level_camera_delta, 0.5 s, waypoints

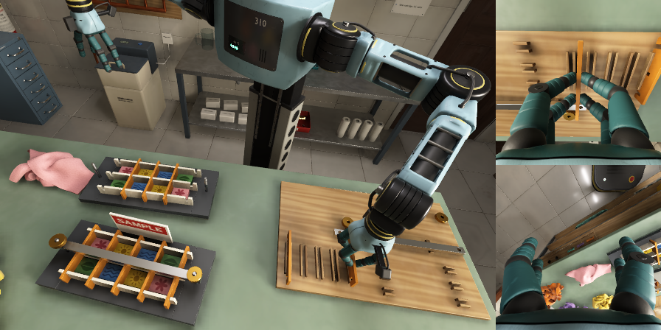R -419 403 758, 0 100 0, 80 0 -60, 112, tips 19 -66 131, 19 66 131, -19 66 131, -19 -66 131. L 289 573 240, 0 100 0, -99 0 12, 0, tips 19 9 130, 19 -8 131, -19 -9 130, -19 8 130. Base. Camera 1500, 6 75 66, 100 -7 0

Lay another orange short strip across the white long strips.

R499500500500500500500t500500500i500500500m500500500r500500500 L361448569501500499499t500481489i500529481m500528482r500471481 B500500500
